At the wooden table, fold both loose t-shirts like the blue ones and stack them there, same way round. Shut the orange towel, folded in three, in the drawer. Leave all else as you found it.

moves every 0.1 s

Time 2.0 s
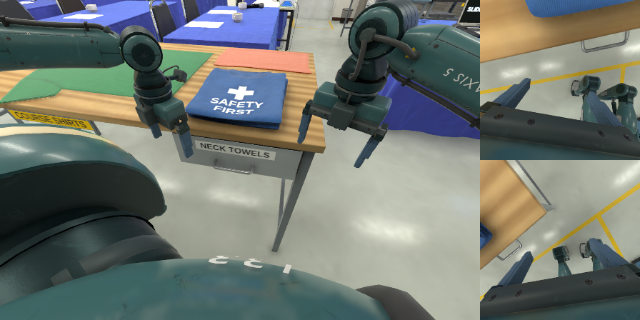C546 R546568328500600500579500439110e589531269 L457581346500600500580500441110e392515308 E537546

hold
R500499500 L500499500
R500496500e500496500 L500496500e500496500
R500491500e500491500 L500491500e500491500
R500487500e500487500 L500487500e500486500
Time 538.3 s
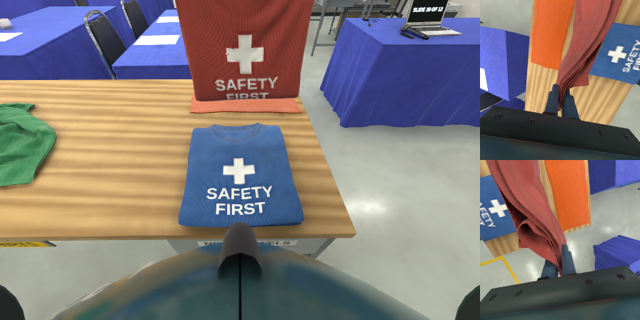C548 R530500376500594534499466594008e556494303 L472501375500594534501534406008e442495304 E500548

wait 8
B502500500
B504500500
B505500501
B506500501
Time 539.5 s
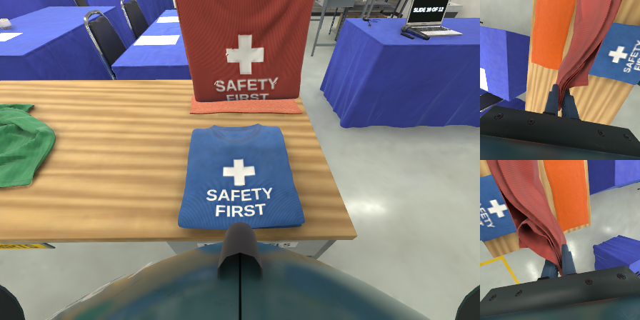C548 R530500376500594534499466594008e556494304 L472501375500594534501534406008e442495304 E500548

B507500501
B509500501
B510500501
B510500501
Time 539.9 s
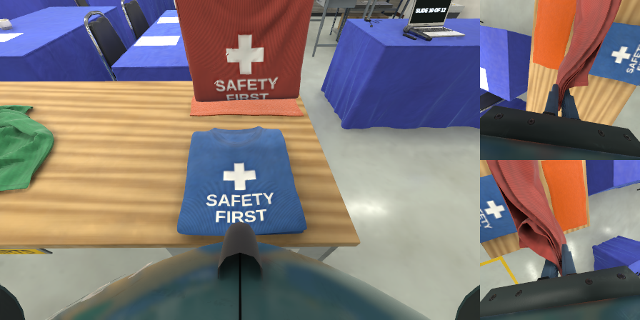C548 R530500376500594534499466594008e556494303 L472501375500594534501534406008e442495304 E500548

B510500501
B510500501
B510500501
B509500501
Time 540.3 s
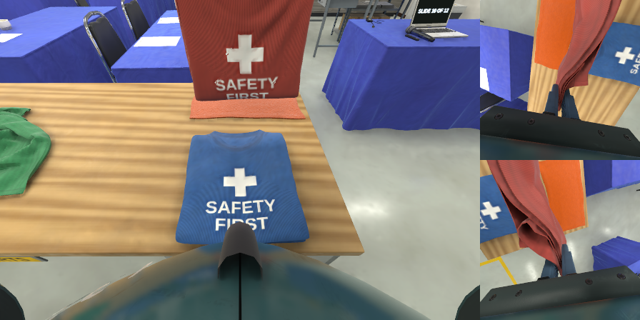C548 R530500376500594534499466594008e556494303 L472501375500594534501534406008e442495304 E500548

B509500501
B508500500
B507500500
B506500501
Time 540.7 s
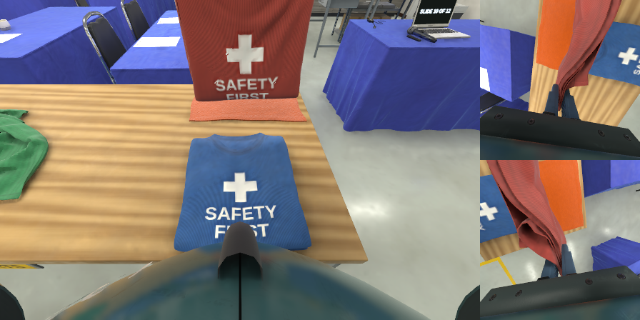C548 R530500376500594534499466594008e556494303 L472501375500594534501534406008e442495304 E500548

B504500501
B503500500
hold
hold
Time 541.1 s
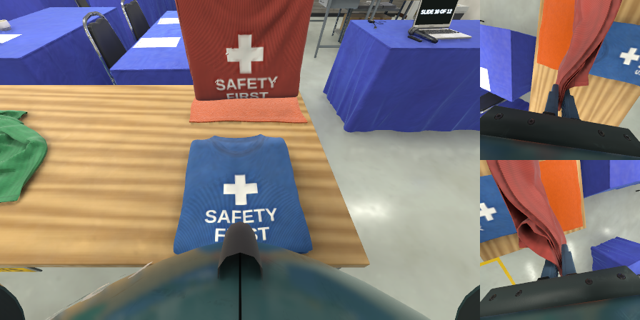C548 R530500376500594534499466594008e556494303 L472501375500594534501534406008e442495304 E500548

B501500500
hold
B503501501
B504501501
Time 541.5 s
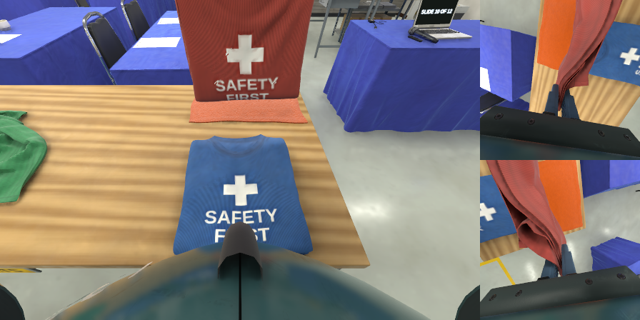C548 R530500376500594534499466594008e556494303 L472501375500594534501534406008e442495304 E500548

B505500501
B505499500
B505500500
B504500500
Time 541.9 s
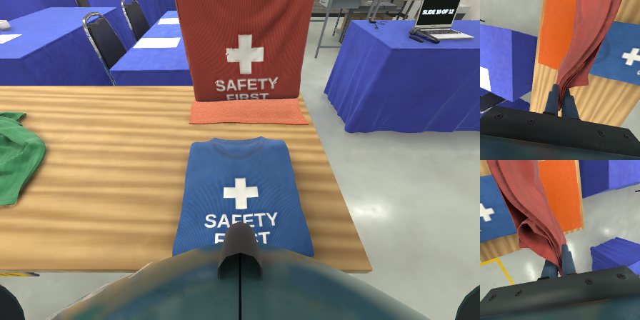C548 R530500376500594534499466594008e555494303 L472501375500594534501534406008e441495304 E500548

B504500501
B504500501
B504500500
B504500500
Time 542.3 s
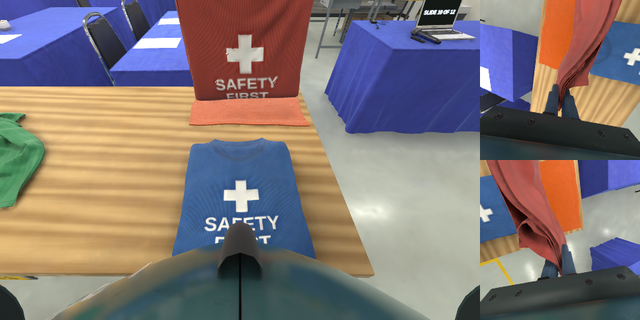C548 R530500376500594534499466594008e556494303 L472501375500594534501534406008e442495304 E500548

hold
B495500500
B489500499
B491500499
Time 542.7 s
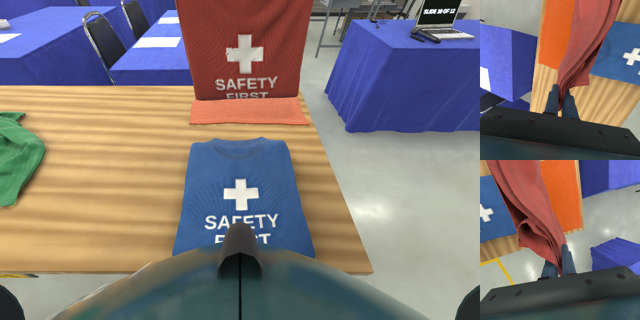C548 R530500376500594534499466594008e556494303 L472502375500594534501534406008e442495304 E500548

hold
hold
hold
hold
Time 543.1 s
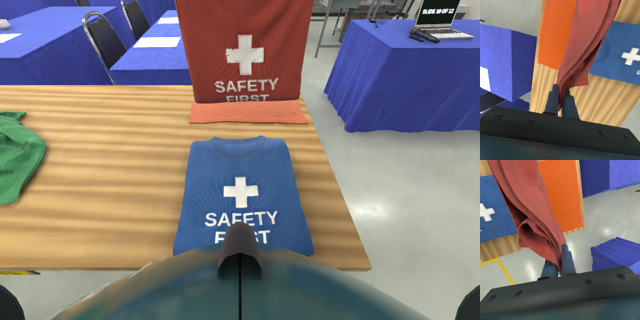C548 R530500376500594534499466594008e556494303 L472502375500594534501534406008e442495304 E500548

hold
hold
hold
hold
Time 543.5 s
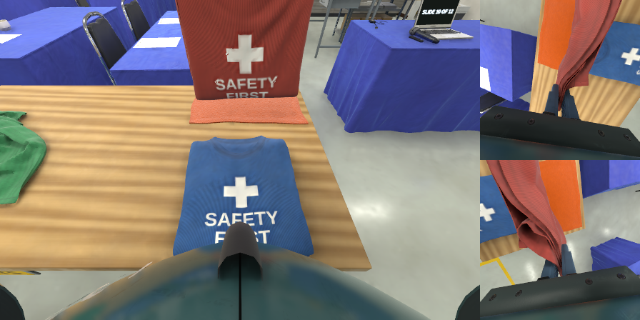C548 R530500376500594534499466594008e556494303 L472501375500594534501534406008e442495304 E500548

hold
hold
hold
hold
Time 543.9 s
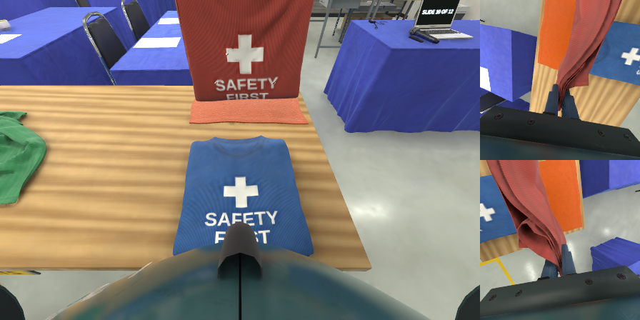C548 R530500376500594534499466594008e556494303 L472501375500594534501534406008e442495304 E500548

hold
hold
hold
B498500500
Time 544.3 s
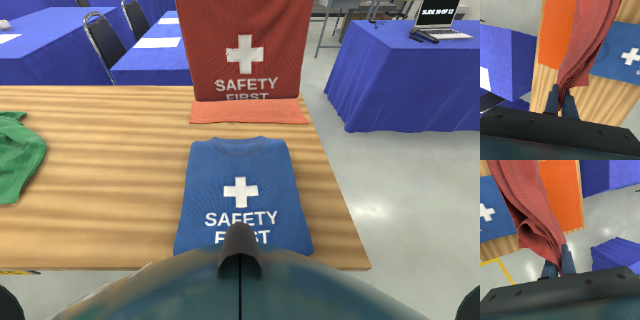C548 R530500376500594534499466594008e556494303 L472501375500594534501534406008e442495304 E500548

B495500500
B494500499
hold
B502500501
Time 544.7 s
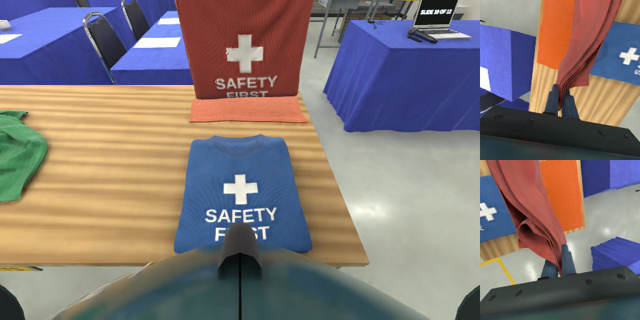C548 R530499376500594534499466594008e556494304 L472501375500594534501534406008e442495304 E500548

hold
hold
hold
hold
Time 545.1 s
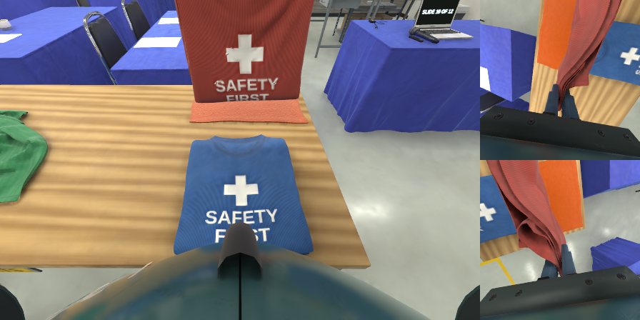C548 R530500376500594534499466594008e556494303 L472501375500594534501534406008e442495304 E500548

hold
hold
hold
hold
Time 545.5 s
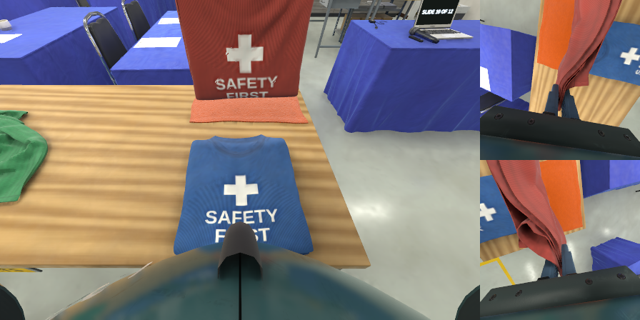C548 R530500376500594534499466594008e556494303 L472501375500594534501534406008e442495304 E500548

hold
hold
R499501490 L499501490
R498502480 L498502480
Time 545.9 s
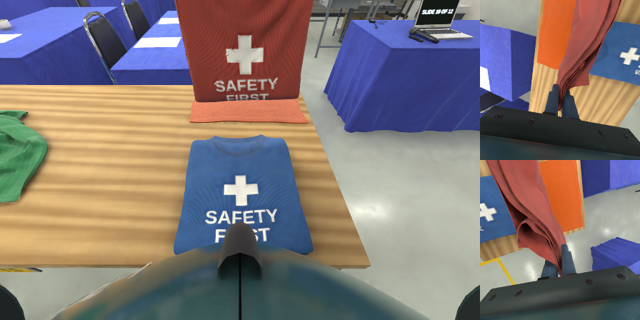C548 R529500375500594534499466594008e559494304 L472501373500594534501534406008e439496304 E500548

R499502476e531504500 L497502476e470502498
R499503475499500500500e526500496 L497502475499500500500e473497494
R499503475e523497494 L497503475e476496493
R499503476e521496493 L498503476e478496492
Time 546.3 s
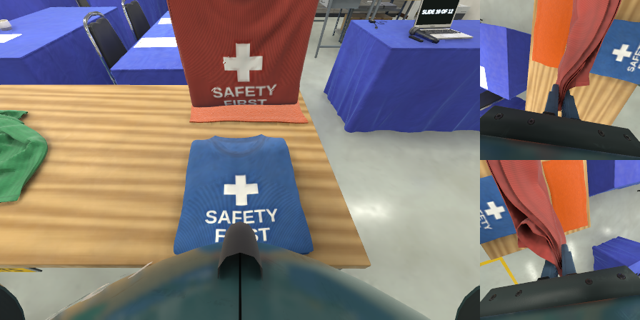C548 R529501364500594534499466594008e571495303 L471502363500594534501534406008e427496303 E500548

R499503476499500500500e520495492 L498503476499500500500e480495491
R499504475498500500500e518493490 L498503475e481494490
R498503475e516492489 L498504476498500500500e483493489
R498503476e515493489 L498504476e484493488
